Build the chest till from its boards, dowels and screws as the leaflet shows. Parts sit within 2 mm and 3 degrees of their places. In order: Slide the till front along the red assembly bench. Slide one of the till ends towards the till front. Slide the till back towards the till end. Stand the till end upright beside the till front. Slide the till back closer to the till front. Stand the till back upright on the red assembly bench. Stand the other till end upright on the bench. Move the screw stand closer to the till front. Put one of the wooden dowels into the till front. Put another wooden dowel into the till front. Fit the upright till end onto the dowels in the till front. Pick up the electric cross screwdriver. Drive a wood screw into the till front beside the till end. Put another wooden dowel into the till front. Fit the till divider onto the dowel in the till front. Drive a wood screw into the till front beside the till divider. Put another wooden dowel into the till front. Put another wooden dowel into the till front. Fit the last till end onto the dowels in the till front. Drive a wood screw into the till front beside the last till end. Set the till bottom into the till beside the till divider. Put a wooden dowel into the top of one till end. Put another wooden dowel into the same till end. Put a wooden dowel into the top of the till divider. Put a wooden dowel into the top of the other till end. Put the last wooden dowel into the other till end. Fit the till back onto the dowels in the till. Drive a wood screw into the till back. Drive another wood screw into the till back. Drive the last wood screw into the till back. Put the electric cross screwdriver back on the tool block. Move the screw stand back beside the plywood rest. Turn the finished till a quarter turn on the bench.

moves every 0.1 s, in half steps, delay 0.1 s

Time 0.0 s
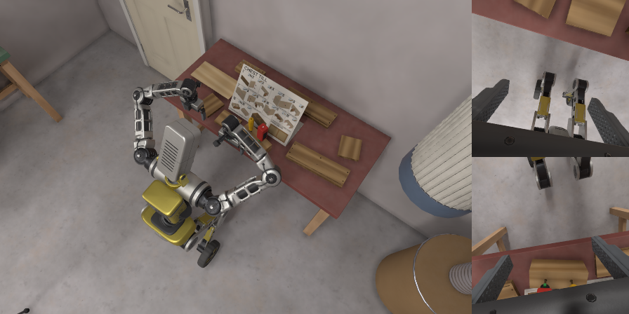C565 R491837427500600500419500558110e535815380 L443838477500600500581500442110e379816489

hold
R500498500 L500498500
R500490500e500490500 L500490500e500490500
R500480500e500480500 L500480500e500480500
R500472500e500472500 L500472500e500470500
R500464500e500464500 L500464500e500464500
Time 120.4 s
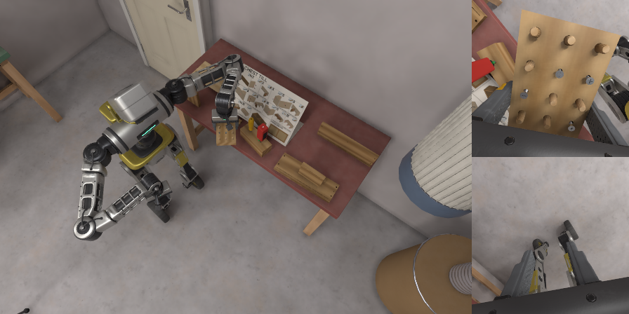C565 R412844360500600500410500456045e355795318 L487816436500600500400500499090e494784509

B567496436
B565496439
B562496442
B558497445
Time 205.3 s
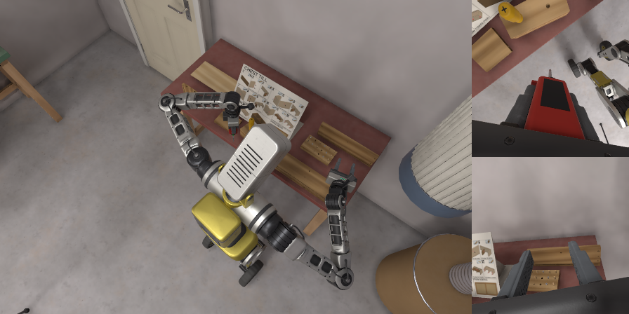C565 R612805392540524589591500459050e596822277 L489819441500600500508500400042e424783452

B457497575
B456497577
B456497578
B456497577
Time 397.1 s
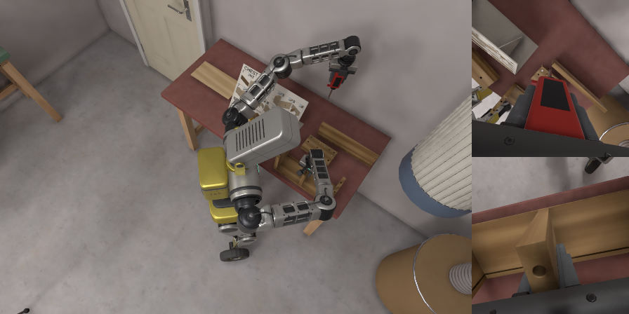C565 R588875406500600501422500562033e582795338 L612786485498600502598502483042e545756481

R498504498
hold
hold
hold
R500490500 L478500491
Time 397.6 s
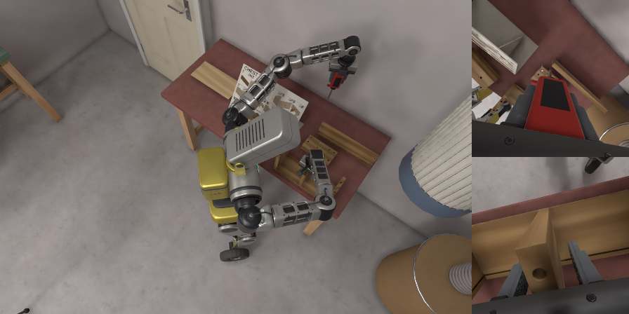C565 R588875406500600501422500562050e582795338 L612786485498600502598502483042e545757481

R500476500 L455504481
R498458500498500500500 L429508472e436506560
R500444500 L413512463e428510560
R504432498498500498500 L403516459e426518554
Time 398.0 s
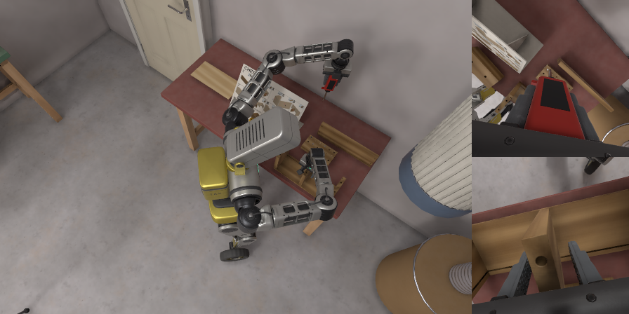C565 R588869406500600500422500562050e583790338 L601788480498600502598502483042e532758493

R506420494498498494500 L393522455e426524548
R525422481491496482500 L385522450e429526542
R551438460481492463500 L384520448e431528536
R572446442474488447500 L397518457e443526526
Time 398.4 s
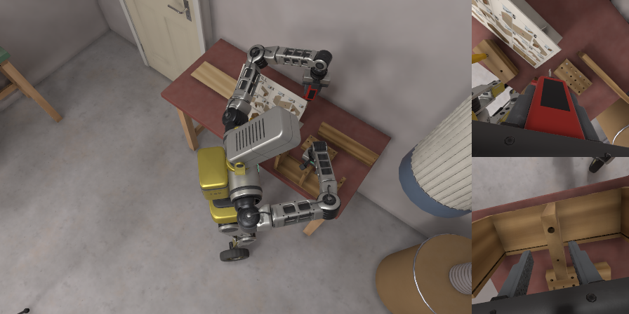C565 R591854404507600497421508561050e583781336 L580793471499600502598502483042e520762501

R582442432466486435500 L421514468e457520517
R580432430462486429500 L451508478
R570422434458486429500 L478502489
R556428440456488433500
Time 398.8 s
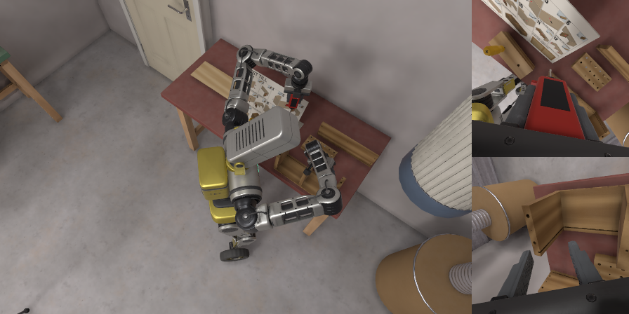C565 R609838388558577475434563542050e579763338 L562796464498600502598502483042e510767505

R540446449458490435500 L500498500
R523466461464492443500
R511482474473496459500
R504492486483498475500
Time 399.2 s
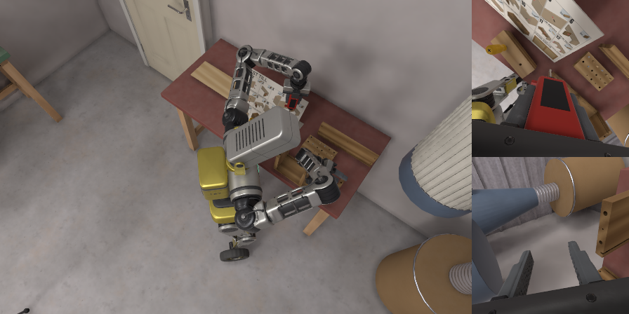C565 R617828379585538464466592517050e576759345 L562796464498600502598502483042e510767505

hold
hold
hold
B495500497
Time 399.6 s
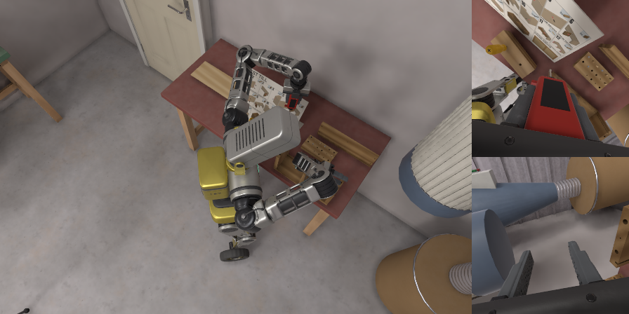C565 R617827377589526463476597510050e575760349 L562796464498600502598502483042e510767505

B483500488
B468501476
R494496496 B456501467
L496496498500502498500 B453501465
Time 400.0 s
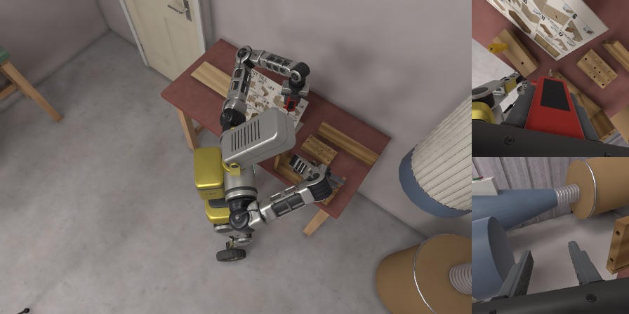C565 R611828372587526459476596511050e566760345 L559797460497600502598503479042e508767504

B459501470
B472501479
L504500502 B488501492
R504502502 L502500502 B495500505
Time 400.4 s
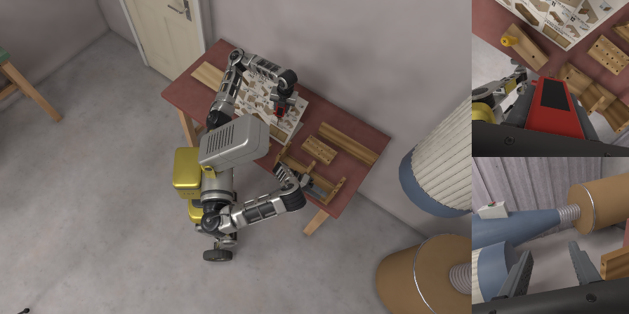C565 R590827359583526451477597513050e544760336 L547796452499600502595502469042e501767500

B491500517
L498496500 B481499527
R494496502 L492494501 B471499537
R496498502 L494496500500498500500 B464499547
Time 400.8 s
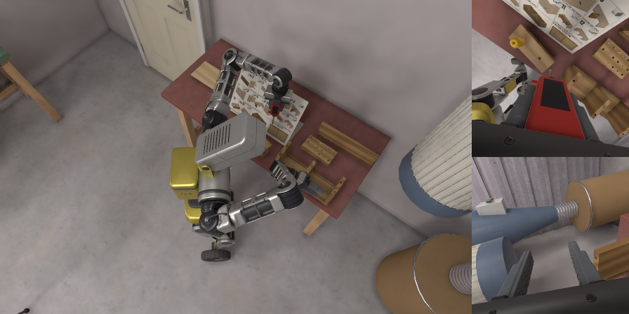C565 R587828365585526455476596512050e542760340 L540797456498600502596502474042e491767502

R498500502 B458498556
L498498502 B453497563
B448497568
R498498500 B445497572
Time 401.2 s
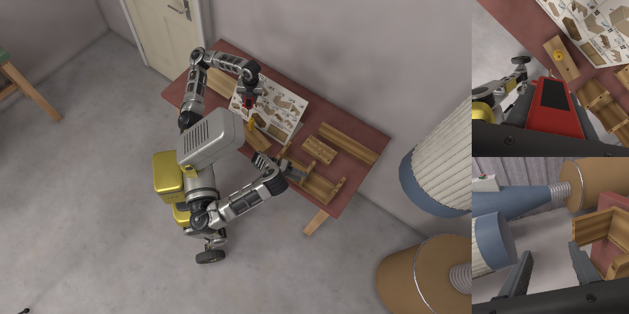C565 R566828387593526473475596507050e524760356 L501796467498600501600503494042e438767502

B444496575
B443495576
B444496575
B446496573
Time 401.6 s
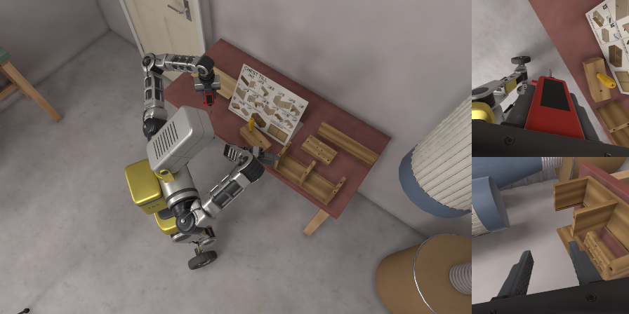C565 R535827408596526495474596501050e502760368 L454796470498600501598502517042e384767489

R500500500 B449497569
B453497564
R501500498 B458498557
B464498548
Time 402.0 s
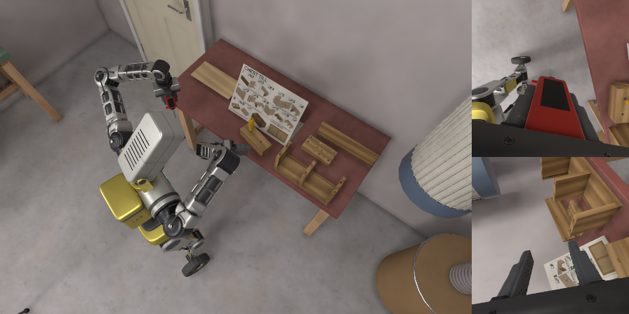C565 R505827420595526515474597495050e481760374 L412796464498600500593502537042e342767469

B471499538
B479499528
R504502498 L504498501 B487500518
B496500508
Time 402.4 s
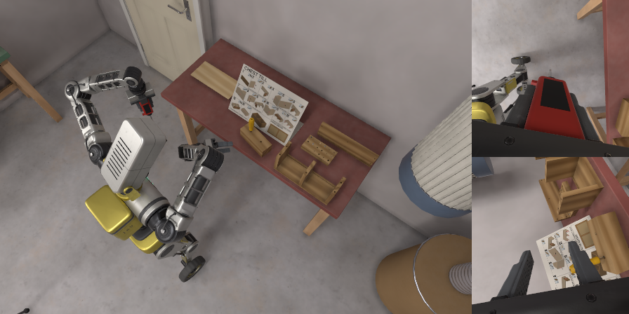C565 R488827423593526525475597493050e472760374 L391796457498600500588502547042e324767457

L504500501 B506500508
L504500501 B516500517
B527501531
R500500503 B537502543
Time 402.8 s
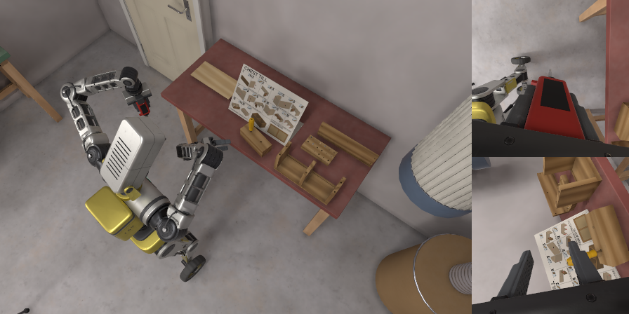C565 R488827430592526530475597492050e475760384 L390796459497600500586502551042e323767458

L499500504 B546502553
R500502503 B553503562
R500502503 L500498500 B559504568
B562504572
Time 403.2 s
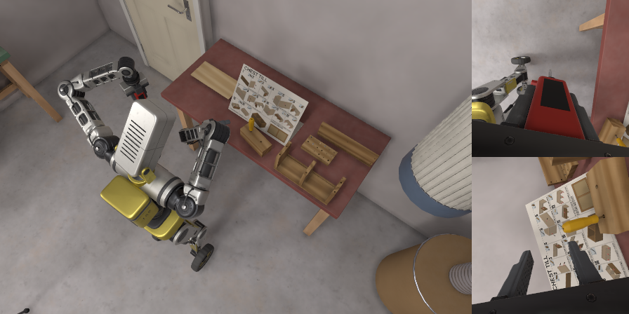C565 R486827457587526543477597488050e479760407 L385796472497600500578502563042e319767461

B564504574
B563505573
B560504570
B556504565
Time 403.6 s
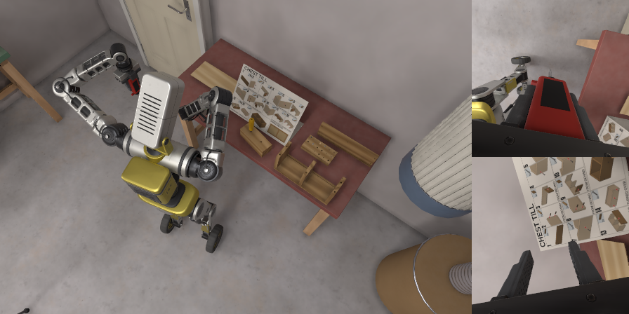C565 R476827499575526561480596483050e480760448 L373796491498600499561502579042e312767465

B550503558
B541502549
B532501538
B522501525
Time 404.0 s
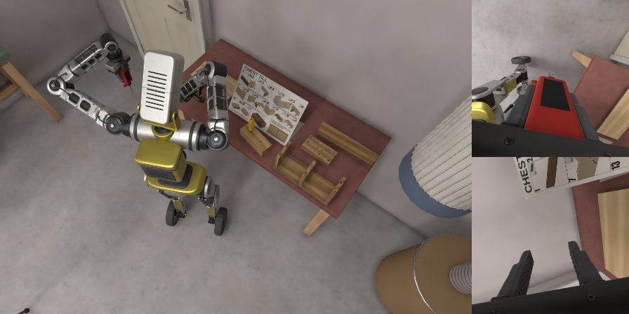C565 R460828531562526573483596479050e474760481 L361796504498600498546503589042e306767466

R501498498 B511500512
R503498497 L502498500
hold
L502496498
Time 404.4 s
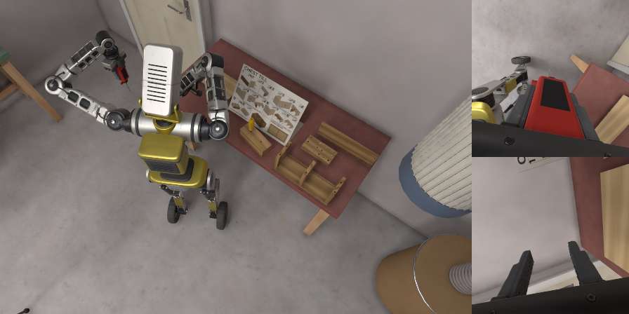C565 R455828538559526576484596479050e472760490 L358796507498600498542502591042e304767467

hold
hold
hold
R500504500500500500540
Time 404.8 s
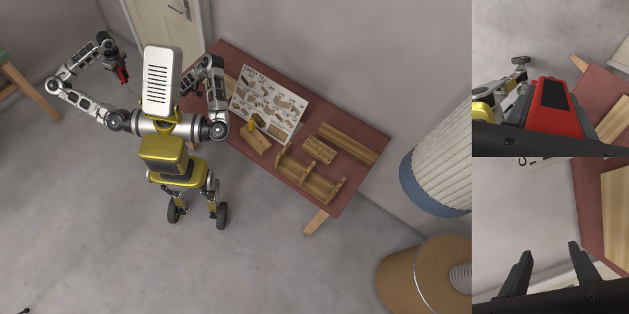C565 R456827538559526577484596479050e472760489 L358796506498600498542502591042e304767467

R502524508500500500540
R504550516500500500540
R505582530500500500521e501582522
R507608539500502500500e516618525
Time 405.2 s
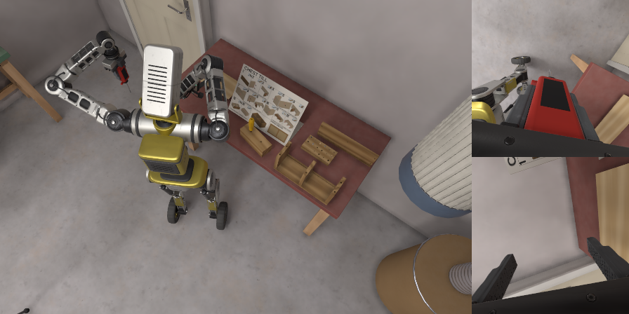C565 R456838542559526576484597479110e471770492 L358796506498600498542502591042e304767467

R510622543e510630516
R507620539e500622502
R505594530e497596495
R503564520500500502500e506572490
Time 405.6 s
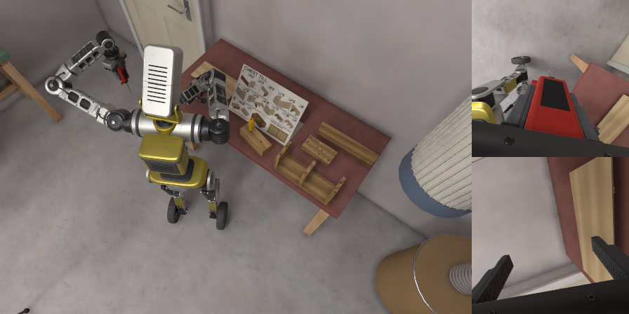C565 R458863550560526575484597479110e472796493 L358796506498600498542502591042e304767467

R502532510e509542494
R502510501
R500500500500498500500
R500500500
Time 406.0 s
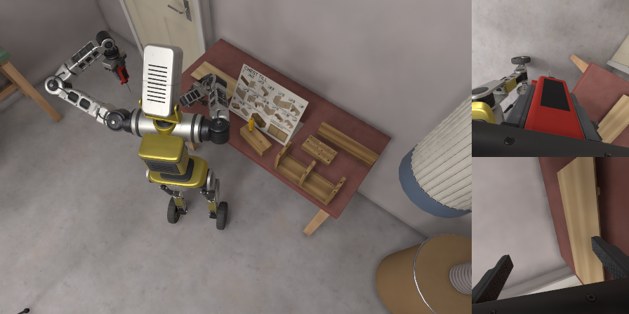C565 R458867551560526576484597480110e473801493 L358796506498600498542502591042e304767467

hold
R502506501
R505516505
R506526509
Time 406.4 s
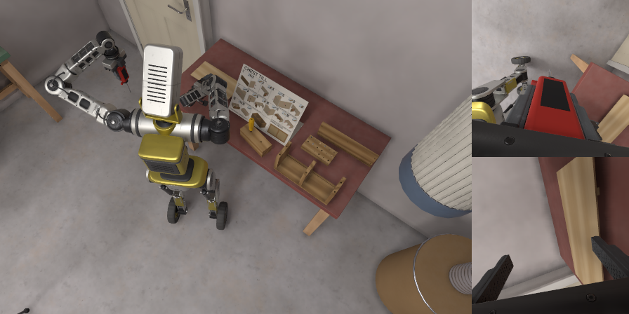C565 R459869552560526576484597480110e473802492 L358796506498600498542502591042e304767467

R509534510
R511534512
R511530514500500500500e502532491
R511520514e508528492
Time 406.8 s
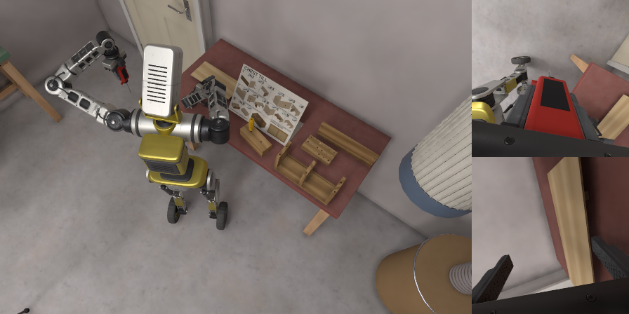C565 R461876555560526576484597480110e472809490 L358796506498600498542502591042e304767467

R516512515e511520495
R516506515
R514502515
R511500514
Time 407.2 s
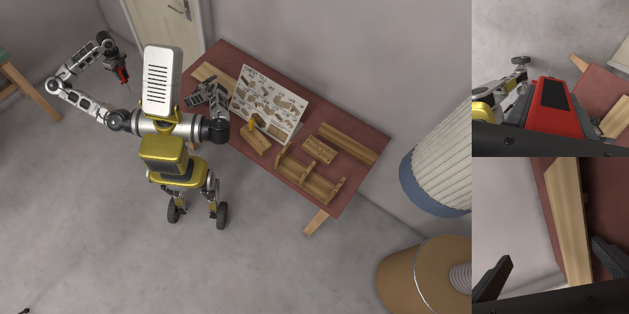C565 R464878558560526576484597480110e474812490 L358796506498600498542502591042e304767467

R511498512
R506500507
R503500503
hold
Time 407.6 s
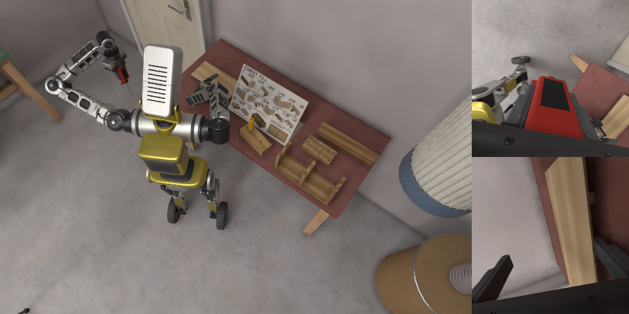C565 R466878560560526576484597480110e474812490 L358796506498600498542502591042e304767467

R502500500500500500460
R502500500500500500460
R500500500500500500460
R500498500500500500460
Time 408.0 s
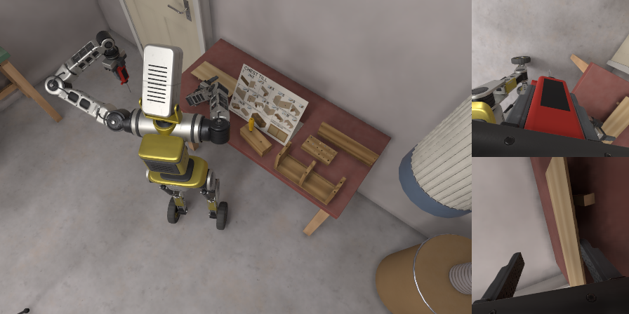C565 R466878560560526576484597480069e474812490 L358796506498600498542502591042e304767467

R500500500500500500460
R500500500500500500462
hold
hold
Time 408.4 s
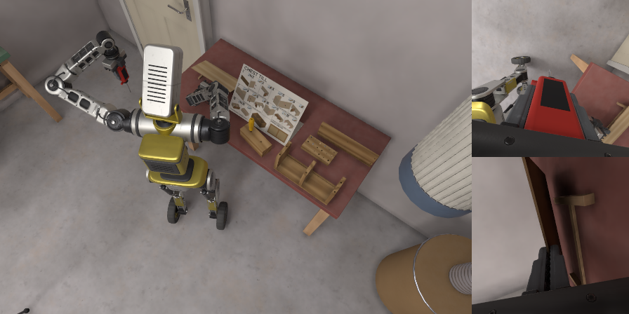C565 R466878560560526576484597479002e474812490 L358796506498600498542502591042e304767467

R500498500
R500492500
R500484500
R500474500
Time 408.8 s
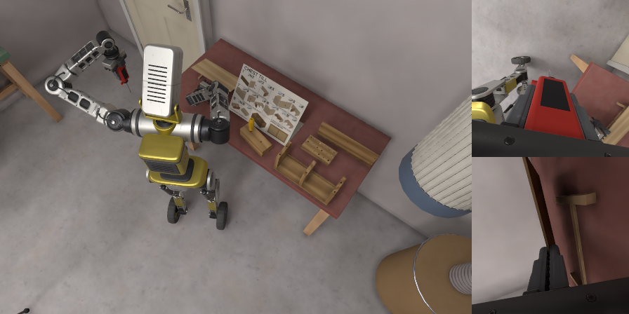C565 R466877560560526576484596479002e475811490 L358796506498600498542502591042e304767467

R502468500
R500472500
R500480500
hold
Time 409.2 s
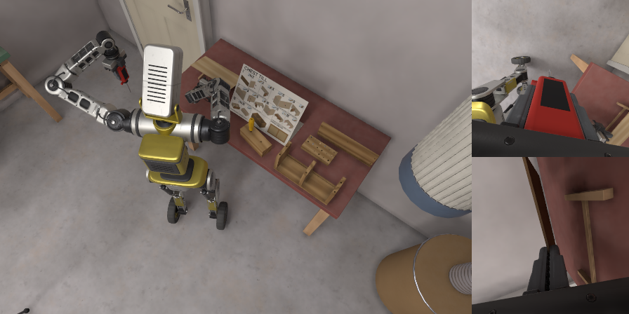C565 R466870560560526576484596479002e477805492 L358796506498600498542502591042e304767467

R500498500502502500500
R500500500
hold
R500496498
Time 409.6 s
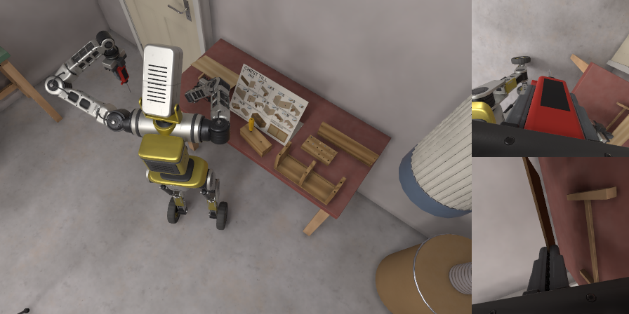C565 R466870560560526575484597480002e477805492 L358796506498600498542502591042e304767467

R499482496
R493468489502500501500
R477456470503500505500
R464452449503504512500
